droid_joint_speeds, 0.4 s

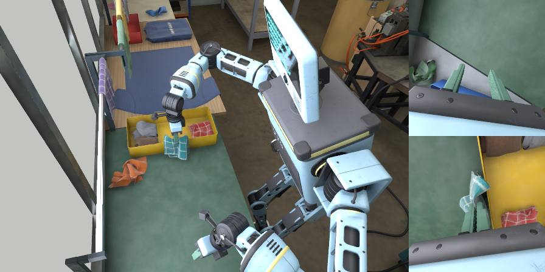R joints 118 52 -106 104 92 -75 50, 492 -268 126, 1 6 -100, 1 -100 -6, 3. L joints 108 64 -90 123 69 -73 -15, 486 277 163, 38 -8 -92, -90 -25 -35, 49. Torso joints 445. Base. Camera 564 574 1086, -16 -64 -75, -97 22 2

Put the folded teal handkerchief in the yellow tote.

[0.00, 0.22, -0.09, -0.06, 0.02, 0.09, -0.30, 0.94, 0.01, 0.00, 0.01, 0.01, 0.01, -0.01, 0.00, 0.56, -0.003, 0.000, 0.000, 0.000]
